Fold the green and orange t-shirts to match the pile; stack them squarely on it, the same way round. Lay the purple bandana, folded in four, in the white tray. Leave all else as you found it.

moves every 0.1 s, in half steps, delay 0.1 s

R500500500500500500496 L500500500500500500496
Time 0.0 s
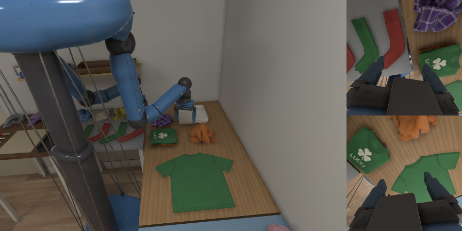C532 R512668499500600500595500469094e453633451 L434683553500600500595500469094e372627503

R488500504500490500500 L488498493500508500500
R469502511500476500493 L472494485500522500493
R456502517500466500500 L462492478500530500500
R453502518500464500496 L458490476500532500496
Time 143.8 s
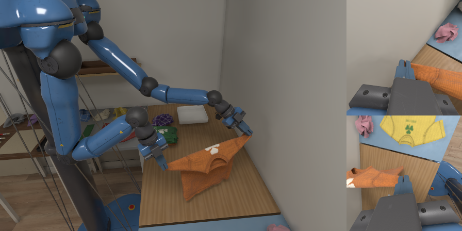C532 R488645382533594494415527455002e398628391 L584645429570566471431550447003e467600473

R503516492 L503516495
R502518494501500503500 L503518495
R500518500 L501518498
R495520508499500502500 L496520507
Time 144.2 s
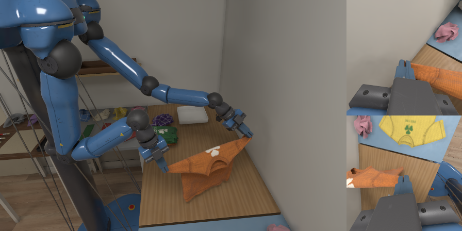C532 R488648381532595494414526455002e398628391 L584648428570566471431550447003e469599472

R489520517499500502500 L491520518502500501500
R485520528501500503500 L485522528
R483522534501500503500 L483522534503500502500
R482522536501500503500 L484522537
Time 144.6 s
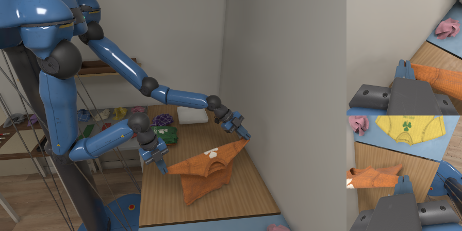C532 R486653386530595494414524455002e393627388 L582653433569567472431550448003e466603475

R483522534501500503500 L484522533502500504500
R482524532502500504500 L484524533504500505500
R481526533502500504500 L485524535504500505500
R482526536502500504500 L482526536502500504500
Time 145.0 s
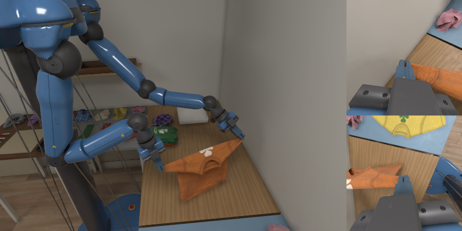C532 R482658393528596494413523455002e390626384 L578658441567569474429549449003e462607479

R481526538 L481526538502500504500
R479530541502500504500 L480530542504500505500
R478532545 L479534544506500506500
R480536547502500504500 L478538545506498506500
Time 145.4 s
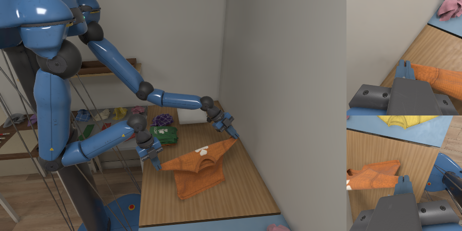C532 R478665402526596495413521456002e389625377 L574665449564573475428547450003e459611483

R477538547 L477538547506498506500
R478538545502500504500 L477538544506500509500
R479536541 L478536543505500508500
R481532538503500502500 L481534538506498506500
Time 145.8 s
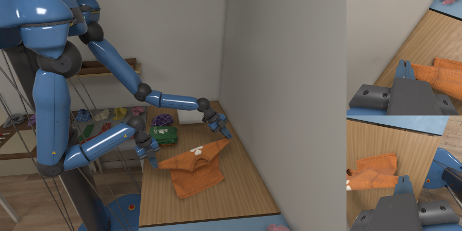C532 R473674412524597496412519456002e393625371 L569673459560577479425545451003e456614487

R482530536 L483532534506498506500
R484530533 L485528531504500505500
R485528531503498502500 L484530530504500505500
R486526529 L486528529506500506500
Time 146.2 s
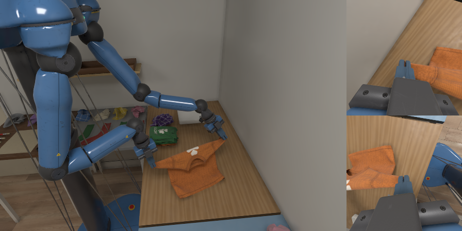C532 R470680419523597497412520456002e396625369 L565680466558580482424544452003e455615488

R487526527503500499500 L487526527505500508500
R488526523503500499500 L489524524503500507500
R490522520 L490522520504500505500
R494512510502500501500 L493512512
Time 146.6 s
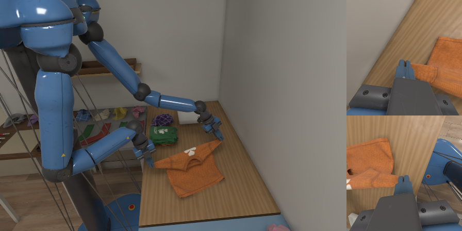C532 R467686425523597499413520456002e399626367 L562686472554583484422541453003e455615490

R498504503
hold
hold
hold
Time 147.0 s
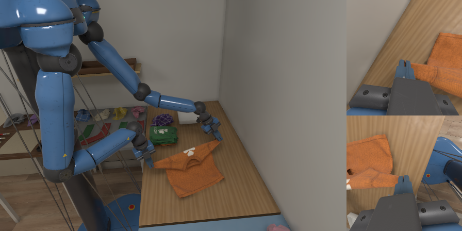C532 R466688427523597500413520456002e400626367 L561687474553584485422541453003e455615490

hold
hold
hold
hold
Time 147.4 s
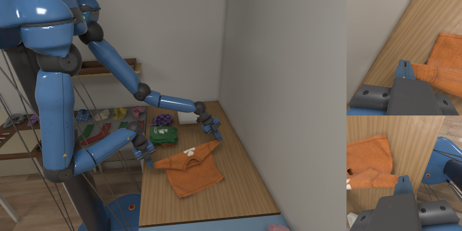C532 R466688427523597500413520456002e400626367 L562687474553584485422541453003e455615490

hold
R500498500
Re498506499 L500498500e500508500
R500498500e498514499 Le497518501
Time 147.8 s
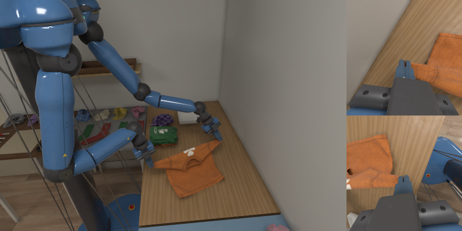C532 R466687427523597500413520456002e400626367 L562687473553584485422541453003e454615490

R498498499e498524499 Le494528501
Re500530500 Le493534500
Re500534500 L500498500e493540500
Re502538501 Le493542500
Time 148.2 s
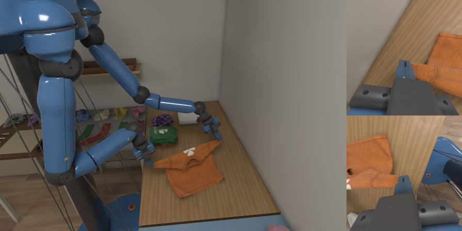C532 R466687427523597500413520456002e399632367 L562687473553584485422541453003e453623491

Re503540502 Le494542501
Re502540504 Le497540501
Re504538505 Le497538501
Re504534505 L500500500e500534500
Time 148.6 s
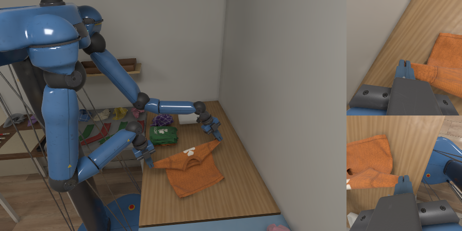C532 R466687427523597500413520456002e400639367 L562687473553584486422541453003e452630491

R500500500e504530505 Le500526500
Re502522504 Le500520500
L500500500
hold
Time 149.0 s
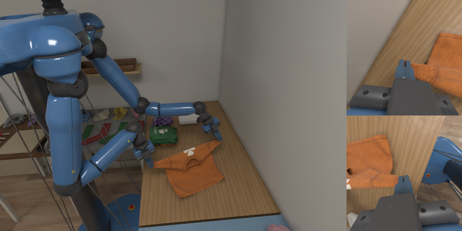C532 R466687427523597500413520456002e400646368 L562687473553584485422541453003e451636491

hold
hold
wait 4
R501498498 L501498498
R507488485 L507486485499500497500
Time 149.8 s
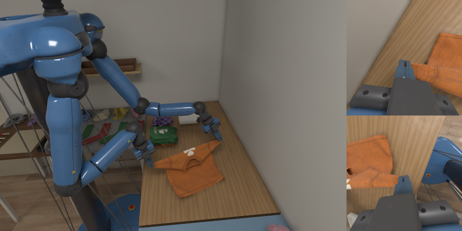C532 R466687427523597500413520456002e400645368 L562687473553584485422541453003e451636491

R513474473 L515474472496500495500
R517470466497502501500 L520470465497500493500
R518470464 L518470464497500493500
R518470464496500500500 L516470463495502492500
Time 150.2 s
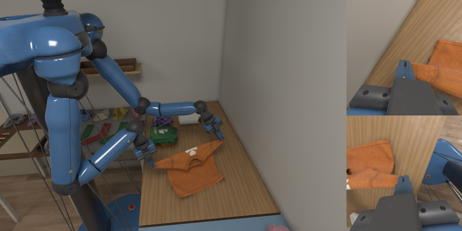C532 R469682421522597499412520456002e397645371 L565682467556581484424543452003e453635488

R516470463 L518470464495502492500
R516472463 L518472464497500493500
R516472463497502501500 L518472464497500493500
R517472461494502498500 L519472462495502492500
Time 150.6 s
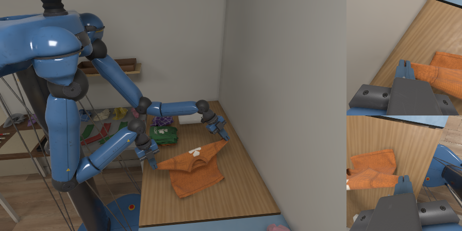C532 R473676412523597498412519456002e396646376 L569676459560578481426545451003e456633485

R520470458490500496500 L521470459494502491500
R520470458489500495500 L521468459493502493500
R521470459487502494500 L520470461494502494500
R520470458486502496500 L521470459495502492500
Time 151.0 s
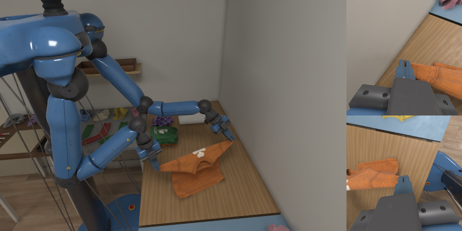C532 R478669403525596491413519455002e397647379 L574669450564573477428547450003e459630482

R520474458486502496500 L520472458494500491500
R518476460484502495500 L518476460494500491500
R516480463486502496500 L518480464495502492500
R514484466489502495500 L517482466494502494500
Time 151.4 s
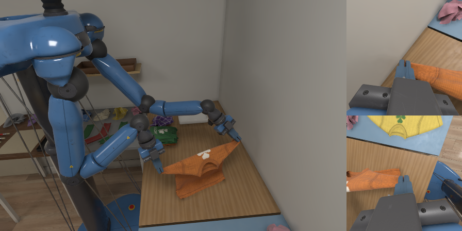C532 R482664395528594482413517454002e399647382 L578664442567569474430549448003e461627480

R516486467490502496500 L516486467496500495500
R516488467494502498500 L515488469498500496500
R513488468496500500500 L515488469498502496500
R512488470496500500500 L514490471498502496500
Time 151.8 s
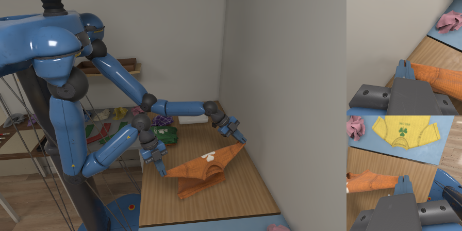C532 R486661387530592475413516454002e402648385 L582661434570565471431550447003e465623476

R514490471 L514488471498500496500
R513490473 L513490473498500496500
R512492474502500501500 L512490474498500496500
R512492474506500499500 L512492474498500496500
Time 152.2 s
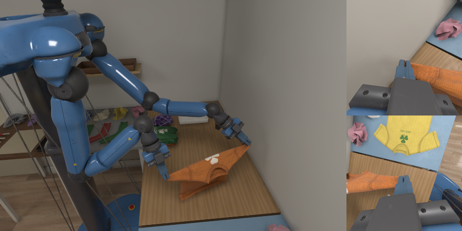C532 R488659381531591474413516454002e404649387 L584659428571563470432550446003e467620473

R512494474508500498500 L512492474498502496500
R511496476508498495500 L509496478498502496500
R508496479506498494500 L510496480498500496500
R505498489505498496500 L505498489
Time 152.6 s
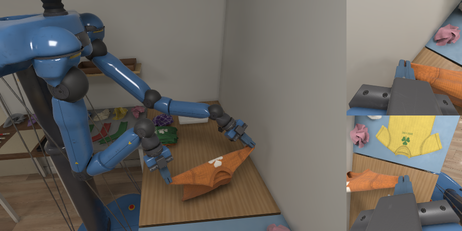C532 R491658376532592479413520454002e406649389 L587657423573561468433551446003e470616470

hold
hold
hold
hold
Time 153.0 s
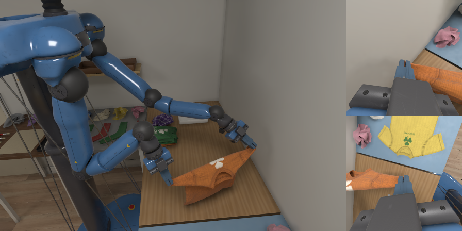C532 R492657374534592481414522454002e406649390 L588657421573560468434551445003e471614470

hold
hold
hold
hold
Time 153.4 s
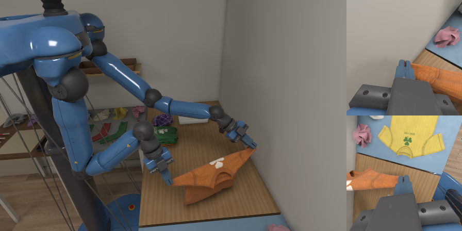C532 R492657374534592481414522454002e406649390 L588657421573560468434551445003e471614470

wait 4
R493508512506500506500 L494508513502500501500
R487518525512500510500 L488518526503498502500
R483524534517498506500 L486524534503498502500
R482526536518498502500 L484526537505500503500
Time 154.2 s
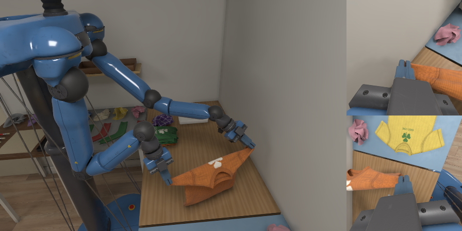C532 R491659377531594486414521455002e406649390 L586659424573561469434551445003e469617471

R479528537511498502500 L480528539507500504500
R479530541505498503500 L479532541507498504500
R478534545504500505500 L479536544507498504500
R477538547505500508500 L478536545507498507500
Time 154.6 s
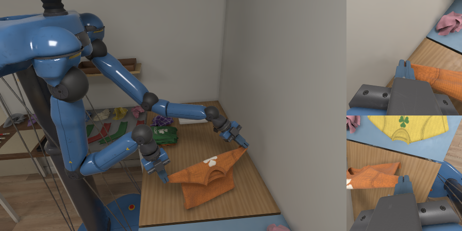C532 R486667387528596494414523455002e397647388 L582667434571565473432551447003e464624476

R477540547504500509500 L477538547507498507500
R478538545502500508500 L478540545507498507500
R478536543505500508500 L480538542507498507500
R479538541505500508500 L480536539509498508500
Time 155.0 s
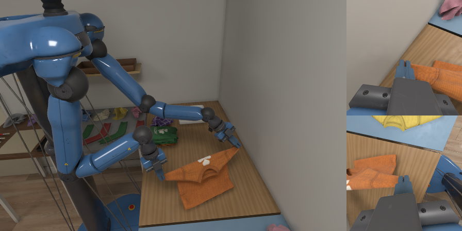C532 R481675396523597496412519456002e395646385 L577675443567570477430550449003e461627479

R481536538505500508500 L481536538508498510500
R482536536505500508500 L482538536508498510500
R485536535505500508500 L482536536508498510500
R484536537505500508500 L482536536508498510500
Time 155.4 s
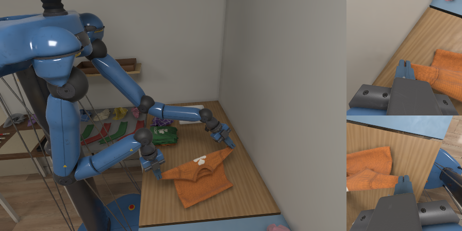C532 R477684405517599499411515456002e394646380 L572684452562576483427548451003e459630482

R482536536505498508500 L485536535509498508500
R481536533505498508500 L483538534511498509500
R481536533505500508500 L481538533511498509500
R483536534506500506500 L483536534509498508500
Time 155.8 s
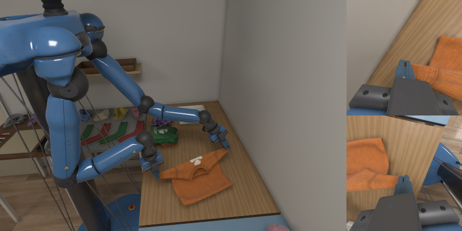C532 R473692413511599502411511456002e395646377 L569692460557582489425546453003e458630484

R484536533506500506500 L484536533509498508500
R484536533505500508500 L484536533511498509500
R484536533505500508500 L484536533511498509500
R486536534503500507500 L483536534510498506500
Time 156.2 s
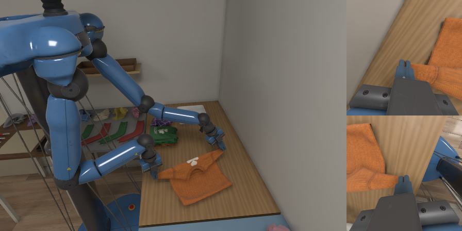C532 R470700420507600505410508456002e397646376 L565700466552585495423544455003e459630485

R483536534503500507500 L483536534510498506500
R483534534503500507500 L484536533511498509500
R484532533504500505500 L485532531509498508500
R486530529504500505500 L485530531509498508500
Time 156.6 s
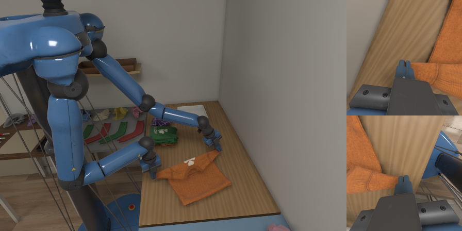C532 R466709428501600507410505457002e401647375 L561709475546589504421543457003e461629486

R486528526501500506500 L486528529507498507500
R486524526501498506500 L488524526507498504500
R488522526 L487522525505498503500
R489520524501500503500 L488520523505500503500
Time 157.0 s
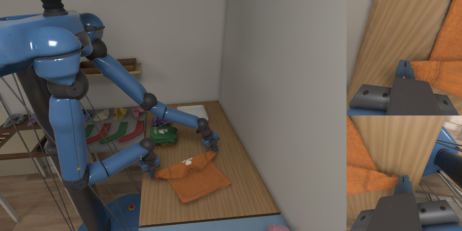C532 R463715434498600509410502456002e405648376 L558715481542590509419541457003e462628487

R489520521500500504500 L488518523504500505500e501504506
R489518521500500504500 L489516521e503504507
R491514522500500504500 L490516520503500502500e501500506
R491512518 L491514518503500502500e501500503
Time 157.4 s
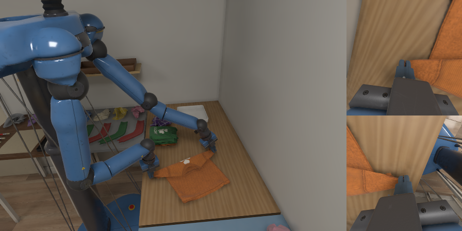C532 R460719439495600508410499456002e408649378 L556719486539591511419540458003e463628488

R494508510 L495508511e501502503
L498500503
hold
hold
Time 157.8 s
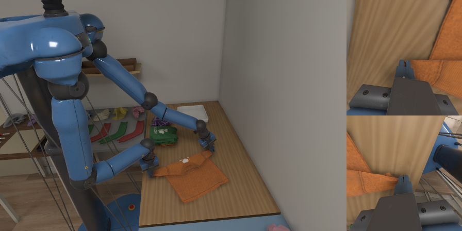C532 R460721441495599508410499456002e409649378 L555721488538591512418540458003e462628489

L500500500
hold
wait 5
R500504500 L500502500501500498500
R500510500 L500506500
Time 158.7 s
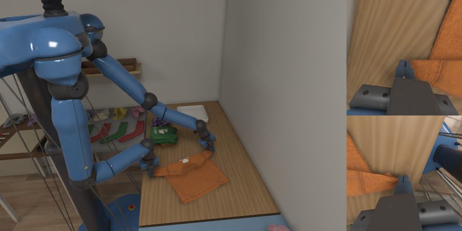C532 R459721441495599508410499456002e409649378 L555721488539591512418540458003e463628489

R500510500 L500506500
R500506500500500500510 L500504500498500499510
R500502500500500500508 L500502500498500499507
R499500502500500500518 L499500502500500500517
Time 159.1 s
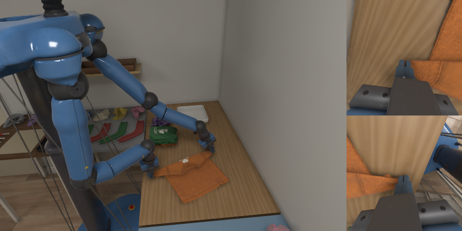C532 R460723441495599508410499456002e409649379 L555722488540591512419541458003e463628489

R499498502 L500496500502500501500
R500498500500500500528 L498496499502500501517
R500498500 L500496500
R498494499 L500494500501500503521
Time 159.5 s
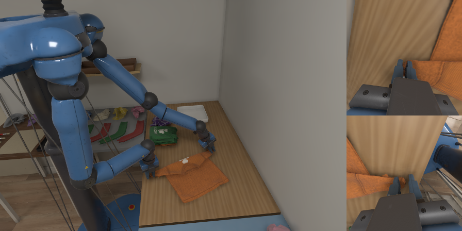C532 R460723441495600508410499456030e409649379 L555721488539591513419541458010e463628489

R498484499497494498500 L500484500501504506500
R500474500495490497503 L500472500505508508500
R500462500493488496500 L499462502506508509500
R500454500492488495500 L498456499506508509503
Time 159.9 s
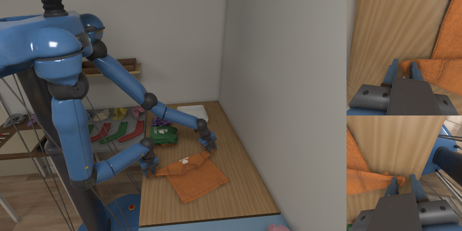C532 R459718441496600506412499452033e410649378 L555717488536592514416538462031e462629489

R500460500492488495500 L498462499506510509500
R500470500494486494500 L498472499506512509500
R503484499496478495500 L499486497505520508500
R506496499497468498503 L499496494504530509500
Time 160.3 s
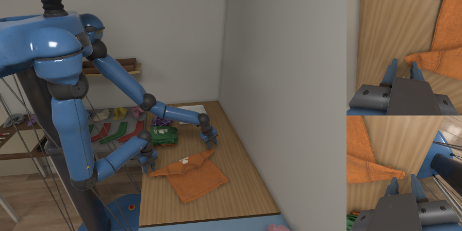C532 R460710441500600500418501442033e410649378 L555709488531594515410534472034e461630489

R509500501497464498500 L495500492504536509500
R513500501498464496500 L492500490505538508500
R518500502499462497500 L489502488505538508500
R521500501499462497500 L489500484503536507500
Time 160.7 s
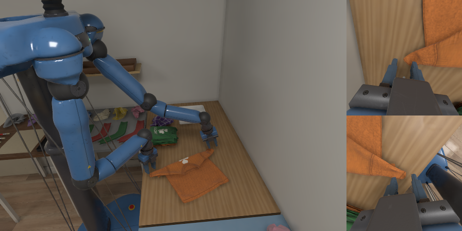C532 R462710441503600499437501422036e411650379 L553710486528595510404528499034e461630489

R525500502498464496500 L487500480503536507500
R529500502498464496500 L485500479505536508500
R535500501499464497500 L482500477505536508500
R537500502498464496500 L480502476504536509503
